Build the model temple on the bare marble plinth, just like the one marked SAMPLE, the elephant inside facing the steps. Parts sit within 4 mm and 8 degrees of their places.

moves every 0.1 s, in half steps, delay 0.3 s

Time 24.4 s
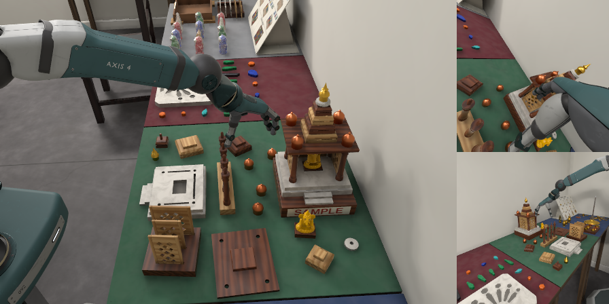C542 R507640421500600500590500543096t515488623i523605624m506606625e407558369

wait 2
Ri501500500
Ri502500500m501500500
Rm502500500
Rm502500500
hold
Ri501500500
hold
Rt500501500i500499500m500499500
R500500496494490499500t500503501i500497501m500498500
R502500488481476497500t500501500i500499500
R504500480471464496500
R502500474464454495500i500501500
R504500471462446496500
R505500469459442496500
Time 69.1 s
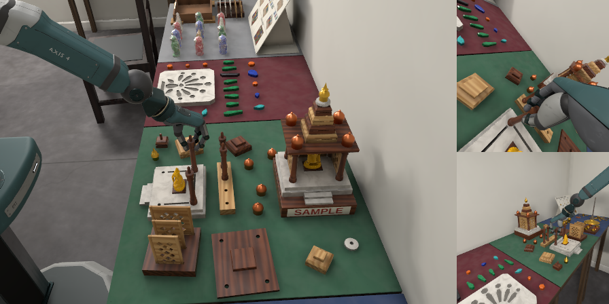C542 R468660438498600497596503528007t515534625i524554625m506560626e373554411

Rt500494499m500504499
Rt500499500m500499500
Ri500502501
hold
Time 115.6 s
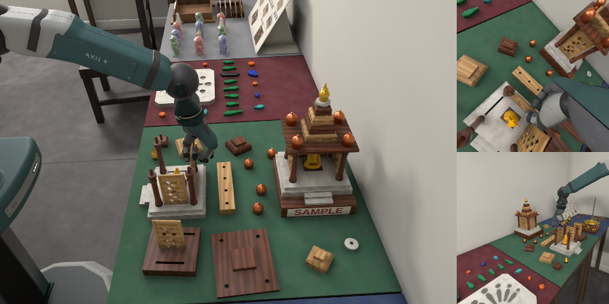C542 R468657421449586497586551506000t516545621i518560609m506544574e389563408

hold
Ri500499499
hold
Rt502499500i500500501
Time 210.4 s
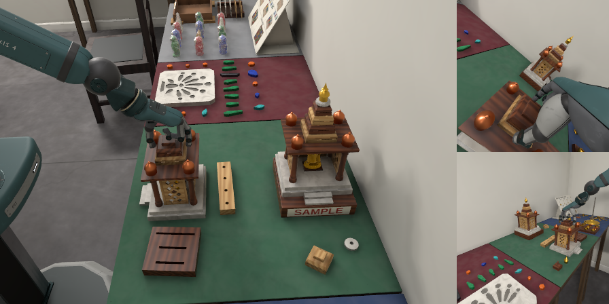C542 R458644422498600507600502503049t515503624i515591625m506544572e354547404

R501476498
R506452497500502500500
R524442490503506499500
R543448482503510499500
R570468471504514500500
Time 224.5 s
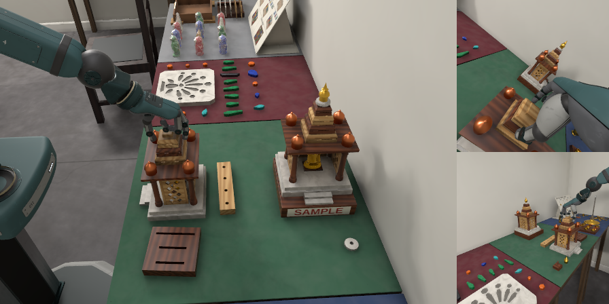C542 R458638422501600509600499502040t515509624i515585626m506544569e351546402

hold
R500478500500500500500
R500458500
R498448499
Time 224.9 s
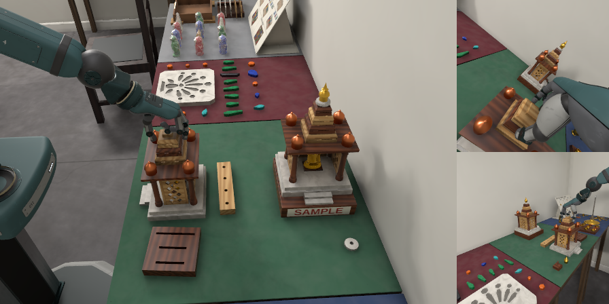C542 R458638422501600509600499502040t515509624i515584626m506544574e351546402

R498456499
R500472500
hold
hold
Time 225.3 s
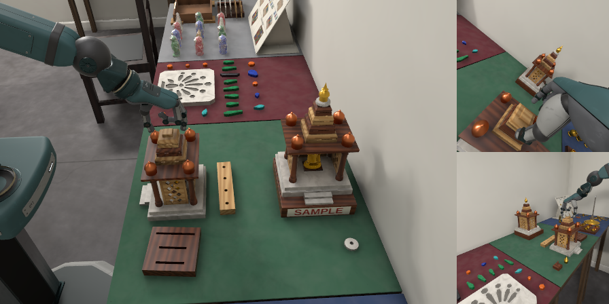C542 R457630422501600509600499502040t515509624i515584626m506544574e347546402

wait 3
Rt500498500i501504500m500500504
Rt500492501i503510501m499501521
Rt500484500i505516500m499522542
Rt501483499i506514499m500555544
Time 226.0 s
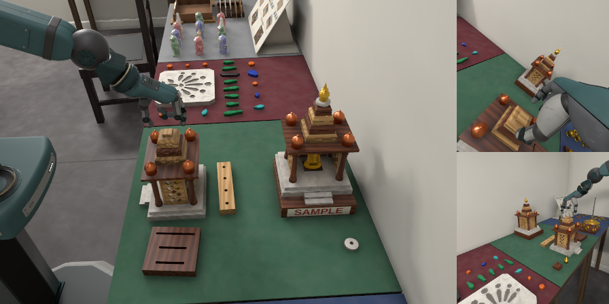C542 R457628422501600509600499502040t515509624i515584626m506544574e346546402

Rt501487498i506511498m501553528
Rt500494498m501539508
Rm501518500
hold
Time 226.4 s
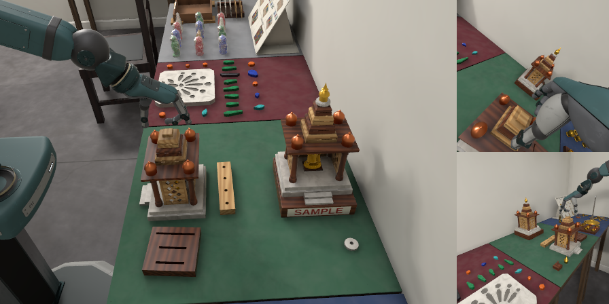C542 R457628422501600509600499502073t515494625i520600626m505565617e346546402

hold
R498500521501494498500t500509501i500494501m500494500
R494500549503490499500t500516502i500488501m500488500
R489500576507490499500t500516501m500488500
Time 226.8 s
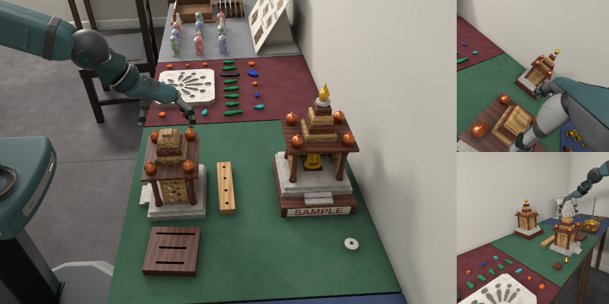C542 R457628422501600509600499502096t515488623i524605625m506605625e346546402

R483500593513492498500t500513500i500494499m500488500
R475500602517494498500t500511500i500493499m500488500
R469500606519494499500t500506500i500491500m500488500
R465508604518494500500t500506500i500490500m500495500
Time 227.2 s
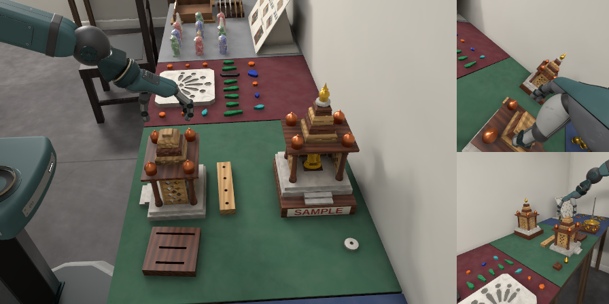C542 R456628431501599511600498507077t515502625i523593627m506595625e346546401

R463518600520494501500i500496500m500495500
R460536592520496501500i500496500
R460554580520498501500i500499500
R463572566519502503500t501510499i500494499m500494499
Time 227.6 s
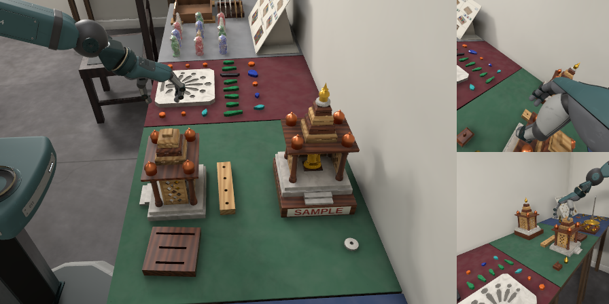C542 R451628451501597523599496512056t515512625i523584626m506582625e346546401

R469588554520504504500t500503500i500498500m500498500
R475600539520508504500t500498500m500501500
R481606528520512506500
R486606518520514506500
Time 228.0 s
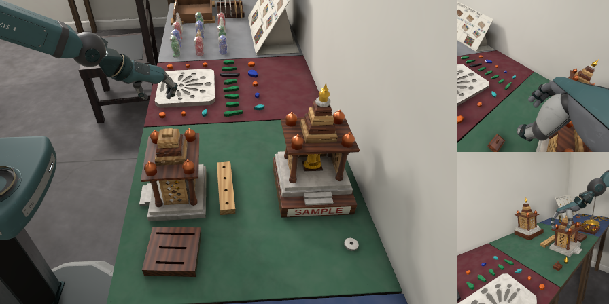C542 R443639467499594535599496512047t515517624i523580626m506578625e351546403

R492600511518514505500
R495580504
R497556501504502500500
R498528499
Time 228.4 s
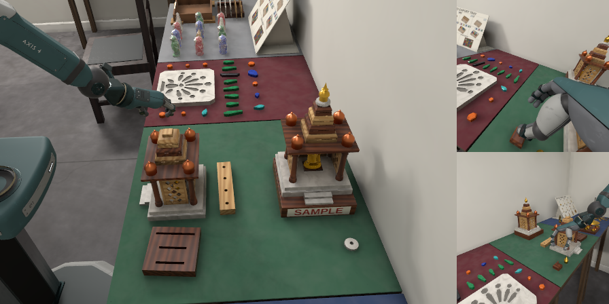C542 R439660474499588548600499504049t515515624i523579626m506579625e365548413

R500510500
hold
hold
R500518500
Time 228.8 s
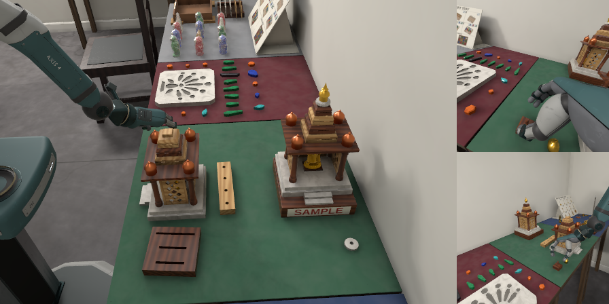C542 R439672475500585552600500501049t515515624i523579626m506579625e375552420

R498536499
R500548500499500502500
R500548500
R500540500
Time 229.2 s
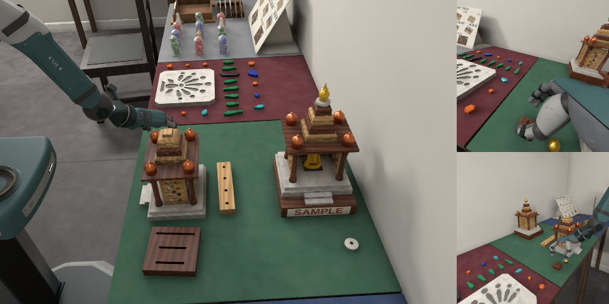C542 R438674475500585552600499501049t515515624i523579626m506579625e377553421

R501530498
R499516497
hold
hold
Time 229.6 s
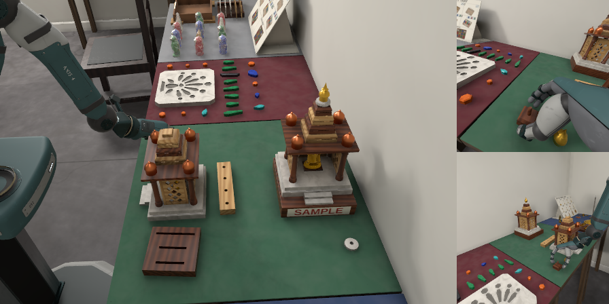C542 R438683475499586552600500501049t515515624i523579626m506579625e385558427

R500500500m500499500
Rt500505500i500494499m500495500
hold
Rt500505500i500495500m500495500
Rt500504500i500496500m500495500
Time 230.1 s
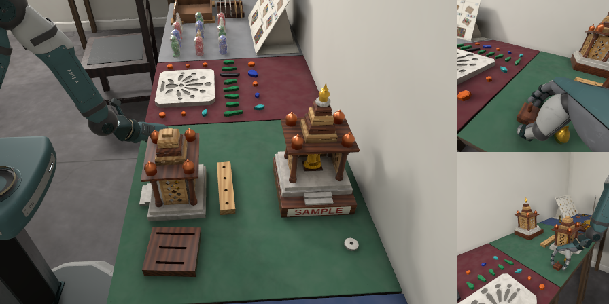C542 R438685475500586552600500501049t515515624i523579626m507579625e386559428

Rt500504500i500496500m500495500
Rt500504500i500495500m500495500
Rt500499500i500498500m500495500
Rt500503500m500499500
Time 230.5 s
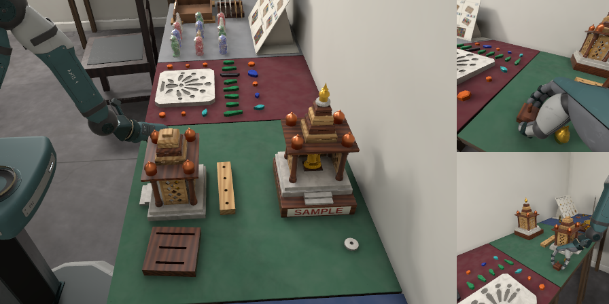C542 R438685475500586552600500501038t515520624i523572625m507573625e386559428

Rt500505499
Rt500507499i500499500m500499499
Ri500498500
Rm500497499
hold
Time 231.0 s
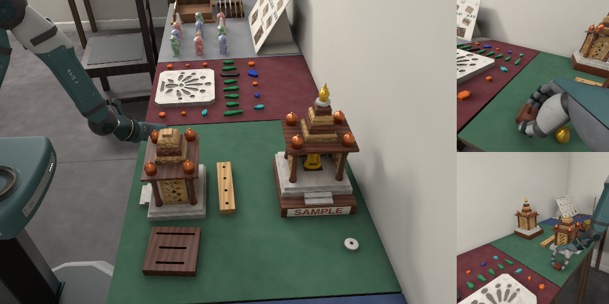C542 R438685475500586552600500501034t515521625i524570625m507570626e386559428

hold
R501500503491492500500
R503498504480482499500
R503498504476478499500
R503498504477476497500
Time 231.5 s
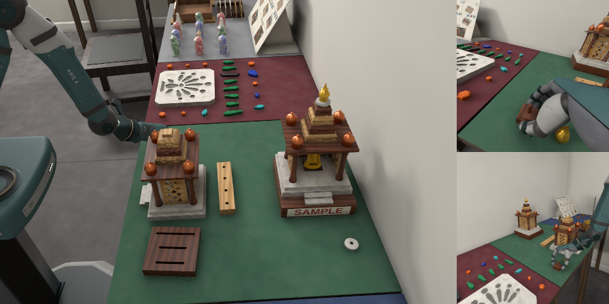C542 R438685475500585552600500501033t515522624i524570626m507571625e386559428

R500498504477476497500
R500498504478474495500
R501498503478474495500
R501498503480474494500
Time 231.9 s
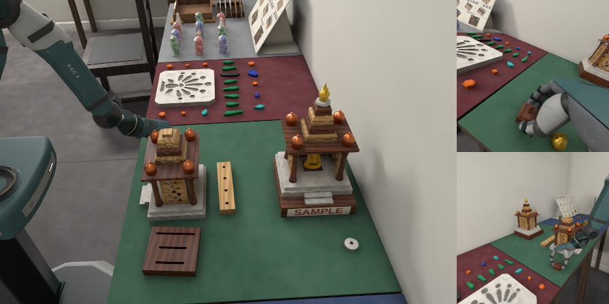C542 R439685475495592538599500515033t515522624i524570626m507571625e384558427

R500498504480474494500
R498500504481474492500
R498500504482474491500
R498500504484476492500
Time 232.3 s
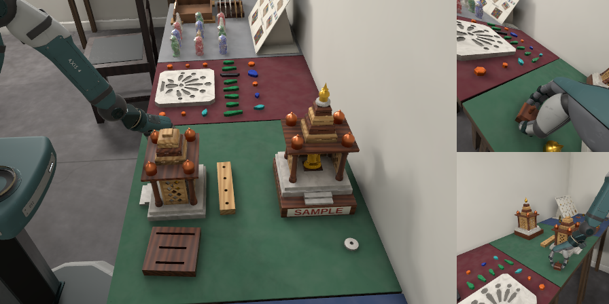C542 R439685475493597521594500533033t515522624i524570626m507571625e383557427

R499500502491484495500
Rt501505499
R500500500500500500500
hold
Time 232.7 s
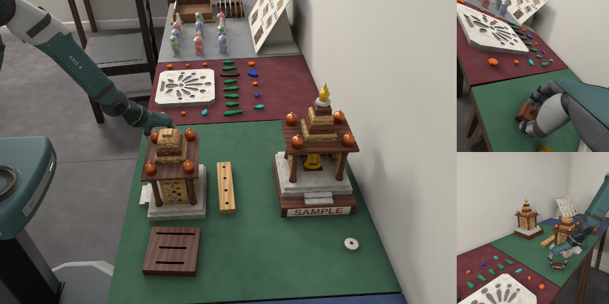C542 R438685476496600508586500550033t515522624i524570626m507571625e383557427

Rt501503500m500498500
Rt500501500i500499500m500499500
Rt500499500i500501500m500501500
Rt500497500i500504500m500504500
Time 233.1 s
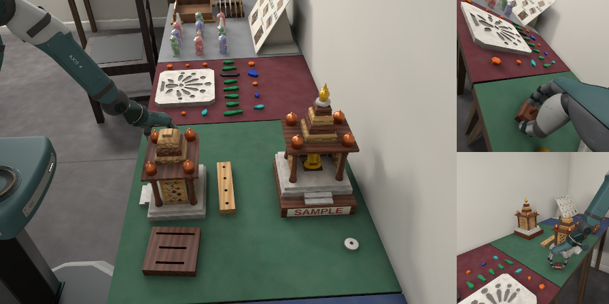C542 R438685476496600506585500552033t515522624i524570626m507570625e382557427

Rt500497500
hold
Rt500499500i500502500
Rt500501500
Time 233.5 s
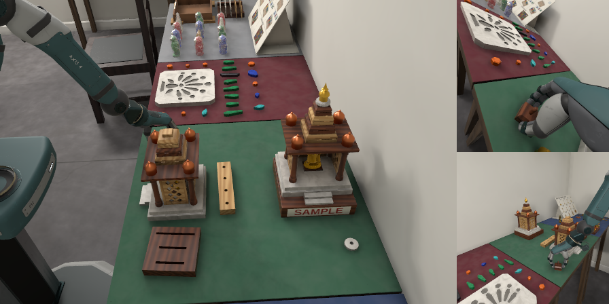C542 R438685476496600506585500552037t515520624i524572626m507572625e382557427

Rt500501500
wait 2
Rt500505500i500493500m499494500
hold
Rt500505500i500493500m500494500
Rt500502499i500498499m500499499
Rt500505499i500497499m500499499
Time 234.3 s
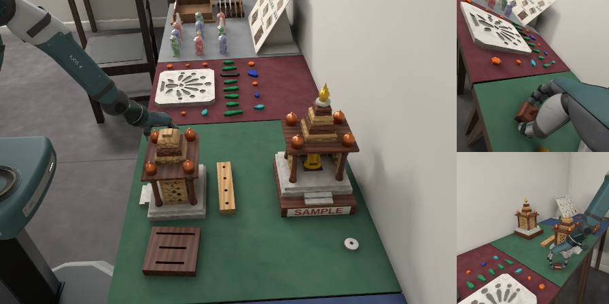C542 R438685476496600506585500552038t515520625i524574626m507573626e383557427

hold
hold
hold
R500480500
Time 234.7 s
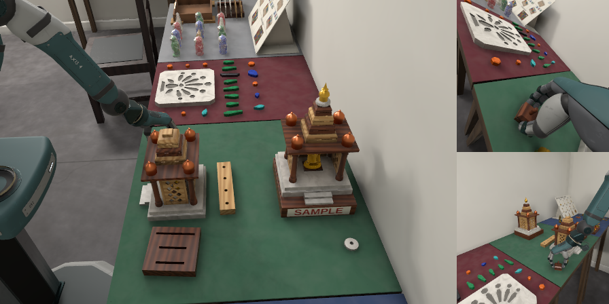C542 R438685476496600506585500552034t515521624i524570626m506570625e383557427

R500456500
R501430498
R502414496
R504402493500502500500
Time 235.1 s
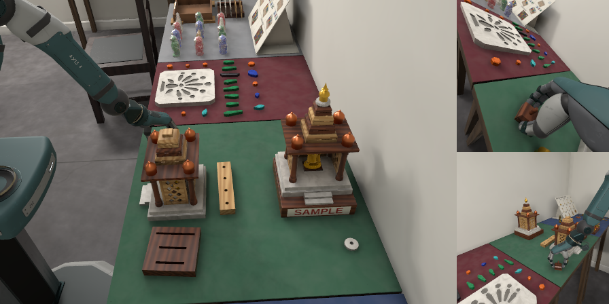C542 R439684476496600506585500552034t515521624i524570626m506570625e382556427

R505396491
R507394486499504502500
R511396483499506502500
R515398476500508500500
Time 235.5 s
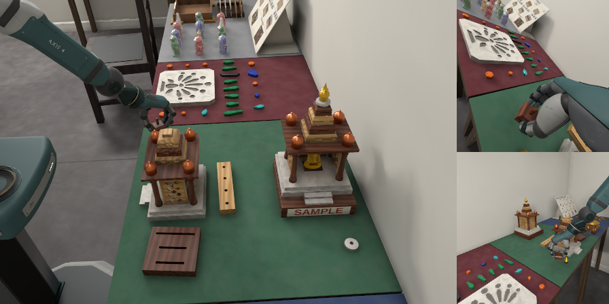C542 R439667475497600507585499552034t515521624i524570626m506570625e370550418

R519402469500508500500
R524408459499512502500
R528418447499514502500
R532434435500518500500
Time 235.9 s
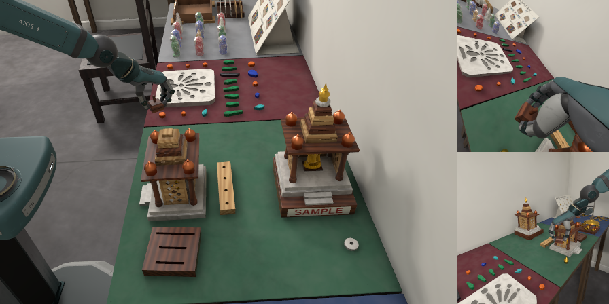C542 R441645472497600507587500548034t515521624i524570626m506570625e358547408

R532450427500520500500
R534468419500522500500
R534484410500524500500t502504499
R533496400500526500500
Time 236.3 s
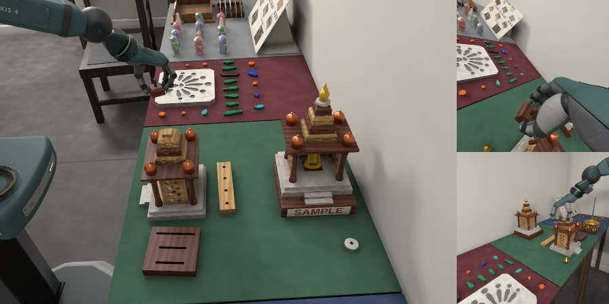C542 R446628461497600507592500539034t515521624i524570626m506570625e350546403

R528504392499528502500
R523508392499526502500
R518512398498524499500
R512518418498520499500
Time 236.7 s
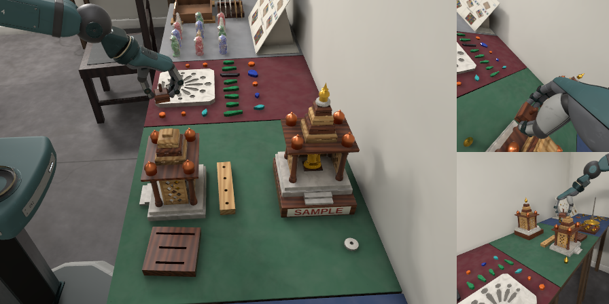C542 R453623444498600508597500523034t516521624i524570626m506570625e347546401

R508520443500514500500
R503516468
R501506485498502499500
hold
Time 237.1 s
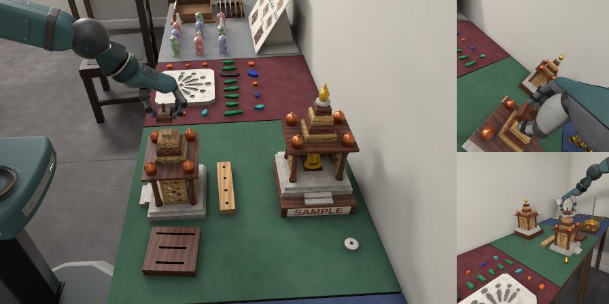C542 R457625425499600509600500506034t516521624i524570626m506570625e345546401

R502500496t499505500
hold
R504506497498498499500
R504512497496496498500
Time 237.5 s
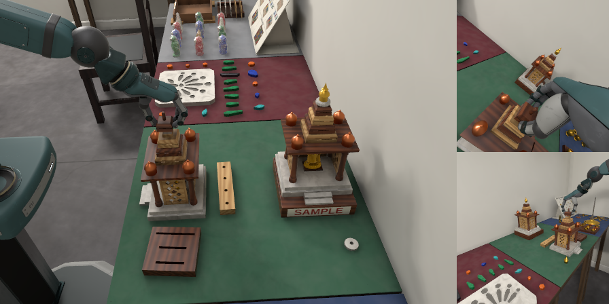C542 R457627422500600508600500503034t516521624i524570626m506570625e346546402

R503518499
R500520500
R500518500
R500514500
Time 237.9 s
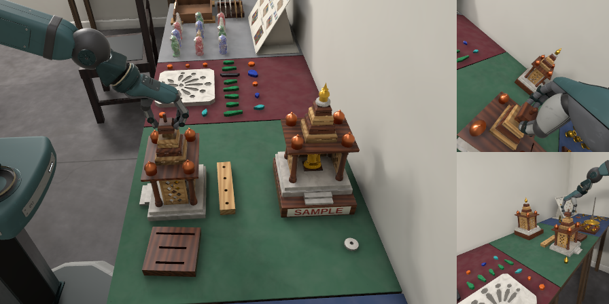C542 R458628421500600507600500504034t515521625i524570626m506571625e347546402

R500508500
R500502500501500498500t502504499i499497499
hold
hold
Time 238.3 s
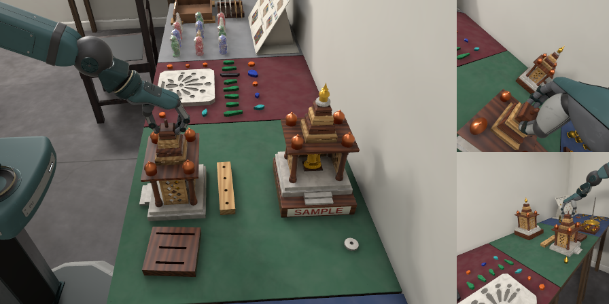C542 R458632421500600507600500504034t515521625i524570626m506571625e348546402

Rt500503500i500498500
Rt500501500i500499500m500499500
Rt500499500i500501500m500501500
Rt500497500i500503500m500504500
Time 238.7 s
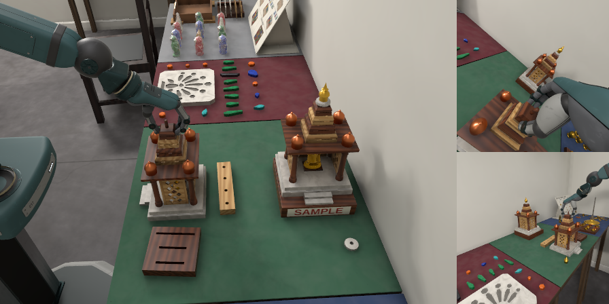C542 R458632421501600507600499504034t516521624i524570625m506570625e348546402

Rt500495500i500505500m500506500
Rt500495500i500507500m500506500
Rt499497500i500505500m500504500
hold
